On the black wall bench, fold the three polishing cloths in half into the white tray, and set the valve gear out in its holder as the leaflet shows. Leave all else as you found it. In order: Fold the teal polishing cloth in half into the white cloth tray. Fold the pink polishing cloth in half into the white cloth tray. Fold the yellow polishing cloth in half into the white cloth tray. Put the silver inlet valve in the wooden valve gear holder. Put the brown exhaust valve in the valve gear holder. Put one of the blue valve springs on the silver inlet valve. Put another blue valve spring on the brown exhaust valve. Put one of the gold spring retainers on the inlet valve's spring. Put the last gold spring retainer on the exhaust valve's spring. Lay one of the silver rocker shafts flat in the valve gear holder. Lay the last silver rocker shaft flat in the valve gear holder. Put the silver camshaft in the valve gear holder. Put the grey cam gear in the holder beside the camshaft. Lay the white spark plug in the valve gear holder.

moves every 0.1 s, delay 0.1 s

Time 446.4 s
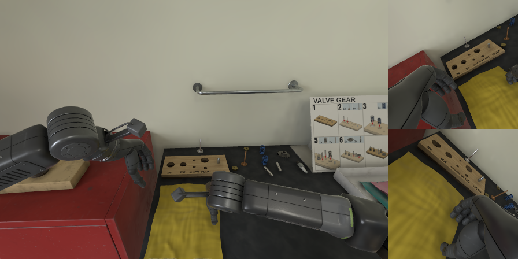C529 R511619342502600499501501600051t515514624i521580626m504580626r487580621l473582610e585571289 L465581343526596498494500400048t515485624i521422625m504422625r487422621l472419610e382557287 E509520

R501501499
R501501499
R501502499
R501502499501500500500
hold
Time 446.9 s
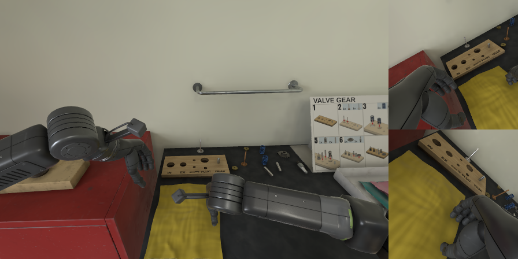C529 R511621342502600499501501600051t515514624i521580626m504580626r487580621l473582610e585572289 L465581343526596498494500400048t515485624i521422625m504422625r487422621l472419610e382557287 E509520

R500501499
R500502499
R501499499m501501500
hold
hold
Rm500501500
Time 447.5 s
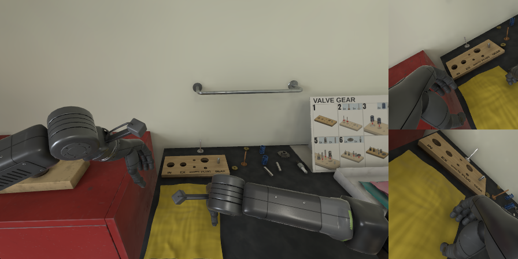C529 R511621342502600500501500600051t515513624i521580626m504580625r487580621l473582610e585572289 L465581343526596498494500400048t515485624i521422625m504422625r487422621l472419610e382557287 E509520

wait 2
Rm500501500
R500500499
Rm500502500
R500501499
hold
R501502499t500499500m500501500
Rt500501500i500499500r500499500
Rt500505500i500495500m500496500r500495500l500497500
hold
Ri500495500m500495500r500495500l500497500
Ri500494500m500495501r500495500l500497500
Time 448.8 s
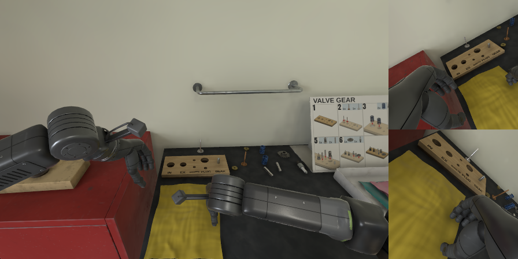C528 R511621342502600500501500600049t515514625i521578626m504578625r487576621l472580610e585572289 L465581343526596498494500400048t515485624i521422625m504422625r487422621l472419610e382557287 E509520

R501501499l500497500
Rt500501500i500493500m500495500r500496500l500497500
Ri500493500m500494500r500496500l500497500
R501502498i500493500r500496500l500496500
Ri500492500m500494500r500496500
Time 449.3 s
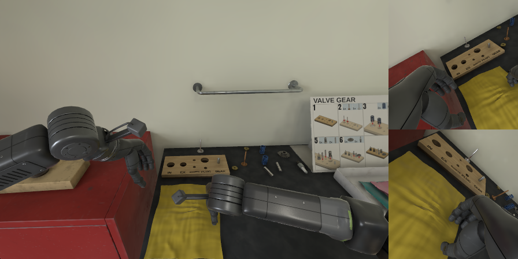C529 R511621342502600501501499600042t515515625i521570626m504574626r487569621l472575610e585572289 L465581343526596498494500400048t515485624i521422625m504422625r487422621l472419610e382557287 E509520

Ri500492499m500494499r500496500l500496500
Ri500491499m500499499r500496500l500496500
Rt501514498i500490497m500497499r500495500l500493500
Rt503532492i499481493m500493497r500496500l500492500
Rt505546483i499475490m500487496r500496500l500493500
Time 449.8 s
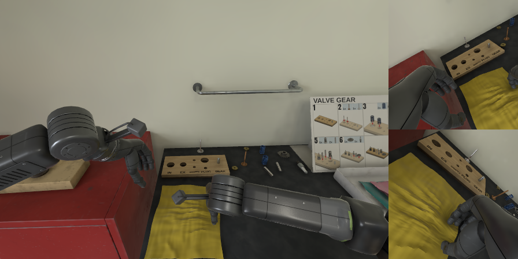C528 R511621342502600501501499600031t515519624i521561625m504568625r487562621l472567610e585572289 L465581343526596498494500400048t515485624i521422625m504422625r487422621l472419610e382557287 E509520

Rt505541482i499479491m500487496r500496500l500494500
Rt504527486i499482492m500490497r500495500l500494500
R500500499t504527486i498479491m500492499r500494500l500494500
R501501499t504528485i498477490m501492498r500494500l501494500
R501502499t505530483i498475489m501490497r500495500l501495499
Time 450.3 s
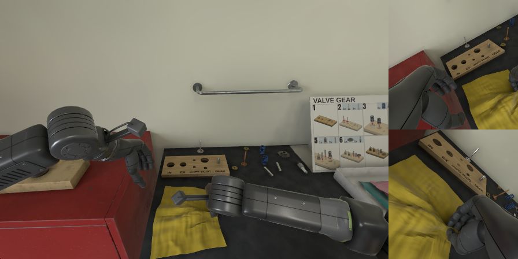C528 R511621342502600500501500600000t515540620i520554624m504556623r487555621l472557610e585572289 L465581343526596499494500400048t515485624i521422625m504422625r487422621l472419610e382557287 E509520

Rt505531482i498473488m501489496r500495500l500495499
Rt505532482i498473488r500496500l500496500
R501502499t505534481i497472487m501488496r500496500l500496500
Rt505536480i497472486m501488495
Rt506537479i496471484m500487494
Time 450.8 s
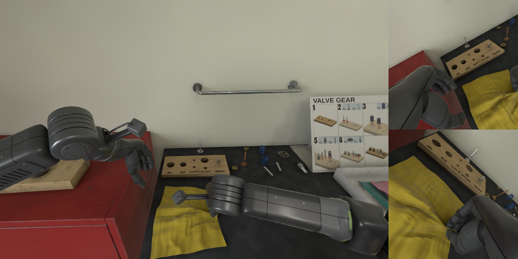C528 R511621342502600501501499600000t516539622i521552626m505554624r487548622l472550609e585572289 L465581343526596498494500400048t515485624i521422625m504422625r487422621l472419610e382557287 E509520

Ri496470484m499486494
hold
Rt505538478
Rm503489495 Li500499500r500499500
R501502498499499501500 L501500499
R501501498499498502500t506538477 L502502499500500501500m500499500l500499500
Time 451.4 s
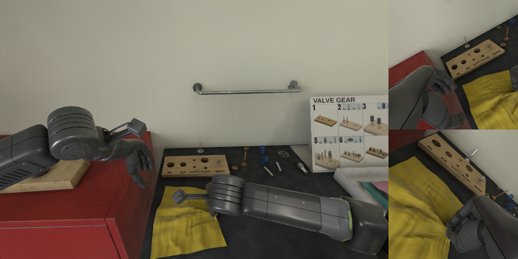C528 R511621342502600501501499600000t516540622i522553626m502550624r487547621l472549609e585572289 L465581343526596498494500400048t515485624i521422625m504422625r487421621l472419610e382557287 E509520

R502498498499496505500t506539477m503489494 L503505499500500502500t500501500i500499500r500499500l500498500
R502495498500495508500 L503508499500499503500l500499500
R503493499499495510500 L504510499501499504500t500502500i500499500m500499500r500499500l500499500
R502491499499495510500 L504511498501499504500
R502493500499494510500 L505514498501499505500
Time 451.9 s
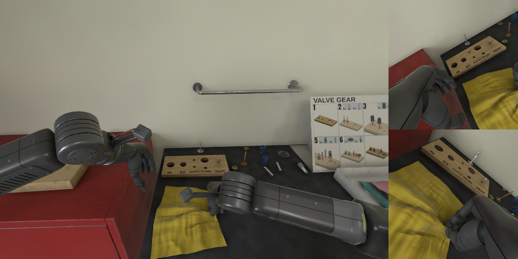C529 R511619342492600499495501600000t517540623i523553627m507551625r487547621l472549609e590573286 L466585343523597499495500400050t515486624i521421625m504421625r487420621l472418610e383558288 E509520

R502495500499494510500 L505518499500499505500
R502497500499494510500 L507520499500499506500
R502497500499495510500 L507521499500498506500
R502498500499495510500 L507521499500498506500
R502497500498494510500 L506521499500499505500
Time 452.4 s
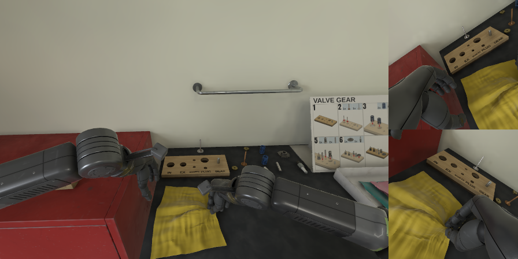C529 R511617342476597496485501599000t518540623i523553627m507551625r487547621l472549609e597576282 L468594343514599500498500400052t515487624i521420625m503420625r487420621l472418610e386561292 E509520

R502497500499495509500 L507523499500499506500
R501498499499496507500 L508524499500498507500e515505512
L508523499500498507500
L507517499501499506500
R501499499500500501500 L505511499501499504500
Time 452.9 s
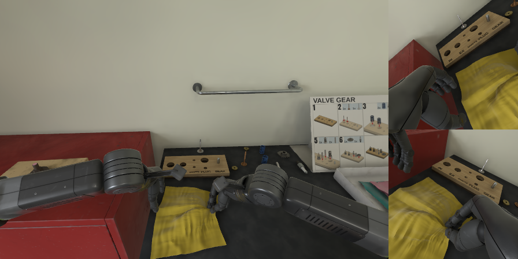C529 R511617342464593492478500597000t518540623i523553627m507551625r487547621l472549609e600579278 L470606343504600500500500400052t515487624i521420625m503420625r487420621l472418610e392564297 E509520

hold
hold
hold
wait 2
R499500499 L500500500
hold
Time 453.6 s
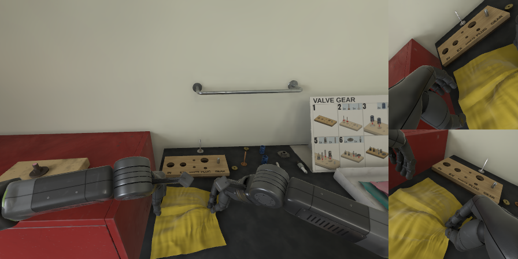C529 R511617342463593492478500598000t518540623i523553627m507551625r487547621l472549609e600579278 L472609343500600501501501400052t515487624i521420625m503420625r487420621l472418610e395565298 E509520

R499500499
hold
hold
hold
L501503499
L501509499499500501500
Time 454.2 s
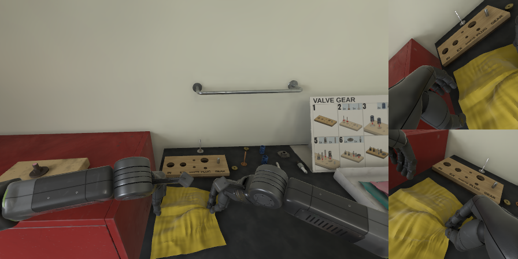C529 R511617342464593492478500597000t518540623i523553627m507551625r487547621l472549609e600579278 L471609343500600501501501400052t515487624i521420625m503420625r487420621l472418610e395565298 E509520

L503516499
L503520499499500501500
L503518499500500501500
L503513499
L502506499
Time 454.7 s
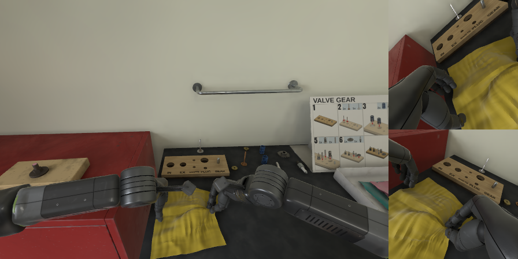C529 R511617342464593491478500597000t518540623i523553627m507551625r487547621l472549609e600579278 L472617343499600499501499400052t515487624i521420625m503420625r487420621l472418610e396569299 E509520

hold
hold
hold
L500500499
L500501499
L500502499
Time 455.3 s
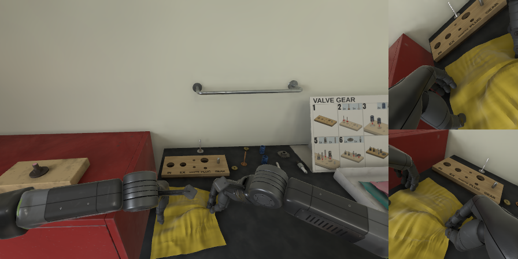C529 R511617342464593492478500597000t518540623i523553627m507551625r487547621l472549609e600579278 L473619343498600500501500400052t515487624i521420625m503420625r487420621l472418610e396570299 E509520

L500502499
L500502499
L501502499
L501502499
L501502499
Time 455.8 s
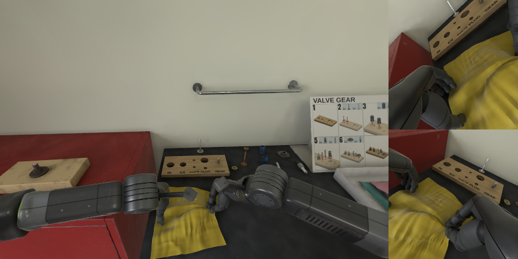C529 R511617342464593492478500597000t518540623i523553627m507551625r487547621l472549609e600579278 L473620343498600499501500400052t515487624i521420625m503420625r487420621l472418610e396571299 E509520

L500502499
L500503499
L500499499i500499500m501499500
hold
hold
